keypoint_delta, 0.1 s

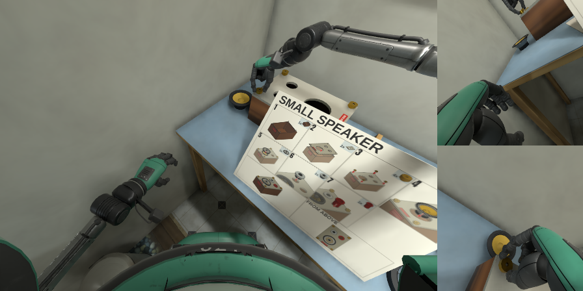R 145 372 498, 1 100 0, -64 1 77, 3, tips 2 33 124, 29 57 126, 7 45 69, -10 42 62, -21 40 56. L -176 532 247, 15 91 39, -35 41 -84, 46, tips 15 -17 124, 21 -77 125, 4 -77 125, -13 -77 121, -27 -79 109. Base. Head 0 50. Camera 526, -1 83 56, 100 1 0

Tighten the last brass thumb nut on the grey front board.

R500500500498500504503500497t511507498i495492497m500500500r500500499l500500500 L500500500499502496502499504t500500500i500499501m501500500r500500500l500500500 B500500500
